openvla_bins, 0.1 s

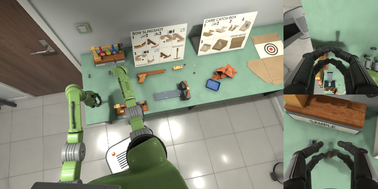R -195 -200 1265, -24 -22 95, 89 -44 13, 36, tips 18 -26 147, 18 26 147, -18 26 147, -18 -26 146. L -301 49 1068, 25 23 94, -18 -94 28, 0, tips 19 6 146, 18 -7 146, -18 -8 146, -18 5 146. Base. Camera 2052, 0 -28 -96

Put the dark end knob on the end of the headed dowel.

128 129 132 128 128 128 72 128 128 128 128 128 128 128 128 128 128 128 128 128 128 128 128 128 128 0 128 128 128 128 128 128 128 128 128 128 128 128 128 128 128
